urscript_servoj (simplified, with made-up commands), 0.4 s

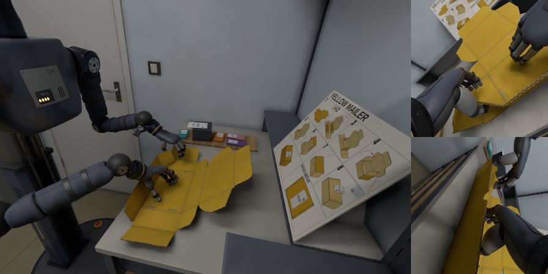R joints 19 17 -46 102 26 -54 -43, 495 16 18, 51 -4 -86, 14 99 4, 74, tips 15 3 124, 21 91 126, 4 92 125, -12 92 122, -28 94 107. L joints -10 13 -7 124 3 -61 10, 467 204 49, 25 -2 -97, -97 7 -25, 47, tips 15 -15 124, 21 -77 125, 4 -77 125, -12 -77 122, -27 -79 109. Torso joints 778. Base. Camera 746 -518 564, -16 87 -47, 98 21 4
right: servoj([0.3314, 0.2979, -0.8096, 1.7787, 0.4493, -0.9347, -0.7454])
right: rq_move(59)
right: set_thumb([0.015, 0.003, 0.124])
right: set_index([0.021, 0.091, 0.126])
right: set_middle([0.004, 0.092, 0.125])
right: set_ring([-0.012, 0.092, 0.122])
right: set_little([-0.028, 0.094, 0.107])
left: servoj([-0.1782, 0.2267, -0.1253, 2.1559, 0.0586, -1.0571, 0.1827])
left: rq_move(129)
left: set_thumb([0.015, -0.015, 0.124])
left: set_index([0.021, -0.077, 0.125])
left: set_middle([0.004, -0.077, 0.125])
left: set_ring([-0.012, -0.077, 0.122])
left: set_little([-0.027, -0.079, 0.109])
set_torso([0.778])
set_base([0.000, 0.000, 0.0000])

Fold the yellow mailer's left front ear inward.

right: servoj([0.3296, 0.2996, -0.8113, 1.7479, 0.4687, -0.9104, -0.7576])
right: rq_move(66)
right: set_thumb([0.023, 0.006, 0.125])
right: set_index([0.022, 0.093, 0.125])
right: set_middle([0.004, 0.091, 0.126])
right: set_ring([-0.012, 0.093, 0.122])
right: set_little([-0.028, 0.094, 0.108])
left: servoj([-0.0208, 0.2138, -0.3500, 2.0859, -0.1031, -1.1598, 0.3740])
left: rq_move(137)
left: set_thumb([0.015, -0.018, 0.124])
set_base([0.000, 0.000, -0.0001])
